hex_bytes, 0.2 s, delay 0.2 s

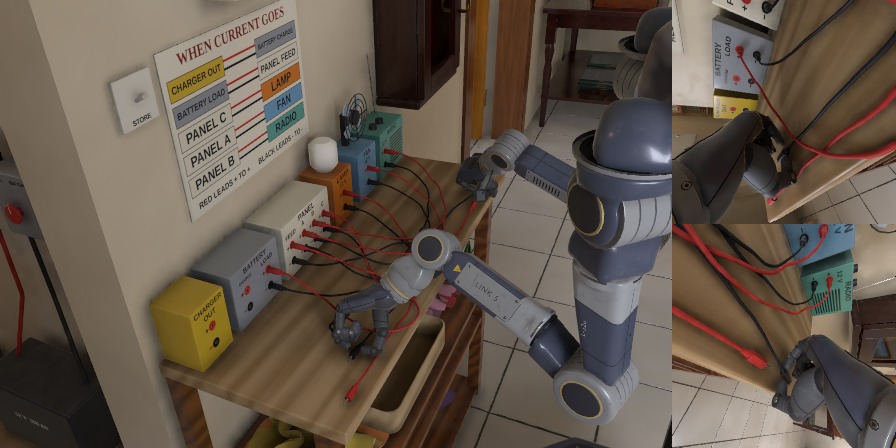R 298 756 1334, 36 84 41, -76 0 65, 8, tips 18 30 106, 18 64 108, 6 44 74, -10 40 66, -21 39 60. L -26 757 799, -25 84 -48, 89 0 -46, 9, tips 18 -30 106, 18 -64 107, 7 -44 74, -10 -40 66, -21 -39 59. Base. Camera 757, -4 52 85, 100 7 0

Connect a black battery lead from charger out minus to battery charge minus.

800800800800800800EA1800800800800800800800800800800800800800800800800800800800800800E94800800800800800800800800800800800800800800800800800800
